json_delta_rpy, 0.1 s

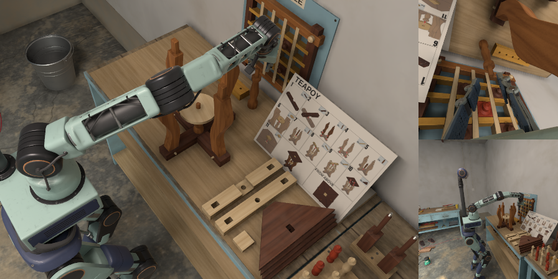R 781 -1 263, 35 31 -88, -61 80 4, 40. Base. Camera -1 -705 1247, 37 46 -81, 79 -61 1

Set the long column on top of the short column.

{"arm": {"position": {"x": 1.5, "y": 3.4, "z": -2.4}, "rotation": {"roll": -0.2, "pitch": -0.3, "yaw": 1.2}}}
